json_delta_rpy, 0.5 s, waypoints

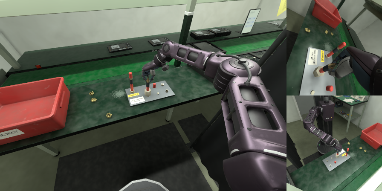R 611 -121 881, 0 -1 -100, 42 91 -1, 8, tips 12 25 104, 13 53 105, 5 37 62, -8 34 56, -18 32 50. Camera 123 -22 1276, 68 -10 -72, -15 -99 -1

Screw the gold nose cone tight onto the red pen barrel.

{"arm": {"position": {"x": -1.2, "y": 1.1, "z": -1.0}, "rotation": {"roll": 0.8, "pitch": 0.0, "yaw": -49.4}, "grip": 0.00, "thumb": {"thumb_x": 1.7, "thumb_y": 11.3, "thumb_z": -3.0}, "index": {"index_x": 2.0, "index_y": -11.0, "index_z": -3.0}, "middle": {"middle_x": 0.1, "middle_y": 0.1, "middle_z": -5.4}, "ring": {"ring_x": 0.0, "ring_y": 0.0, "ring_z": -3.3}, "little": {"little_x": 1.0, "little_y": 0.5, "little_z": -2.9}}}
